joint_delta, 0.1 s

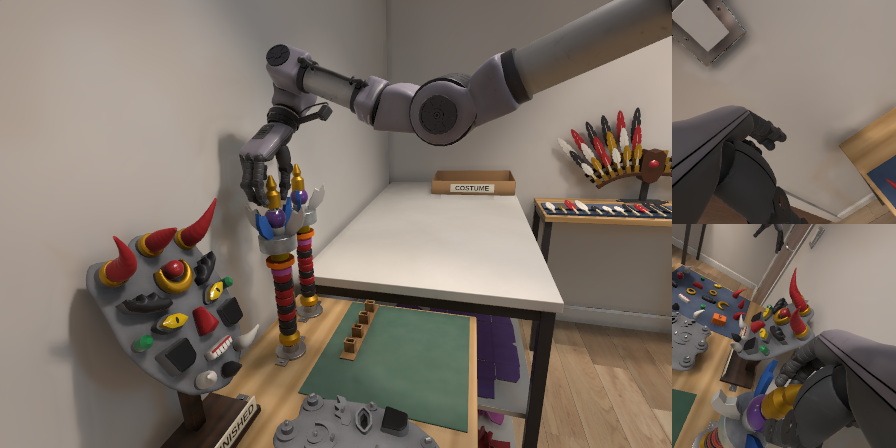R joints 60 15 51 46 -102 -70, 661 -320 349, 1 0 -100, 32 95 0, 35, tips 15 22 124, 23 72 125, 5 72 125, -11 40 66, -27 38 59. L joints 25 25 92 25 -80 1, 593 424 282, 0 0 -100, -100 0 0, 96, tips 15 12 123, 26 -105 124, 5 -106 125, -16 -106 122, -40 -102 103. Torso joints 650. Base. Camera 307 264 500, 35 -89 -30, -94 -34 -6

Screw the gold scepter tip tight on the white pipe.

R601487303469492333500t500500500i500501500m500500500r500500500l500500500 L500500500500500500500 B500500500
